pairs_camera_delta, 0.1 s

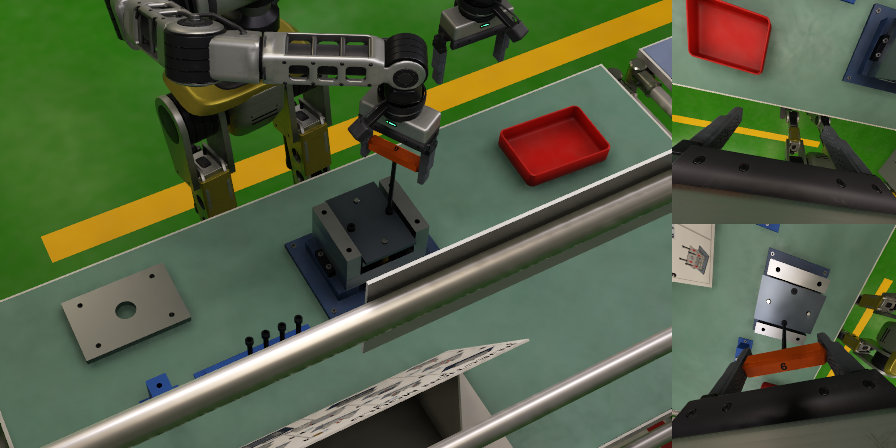R 89 -96 1595, -2 61 80, -85 -43 30, 89. L 224 -269 1766, -2 61 80, -89 36 -29, 110. Base. Camera 2374, 2 -60 -80

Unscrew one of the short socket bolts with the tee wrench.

R: position x=+0 y=+1 z=+2 rotation rx=-0.2 ry=+6.3 rz=+8.4 grip=-10 | L: position x=+0 y=+0 z=+0
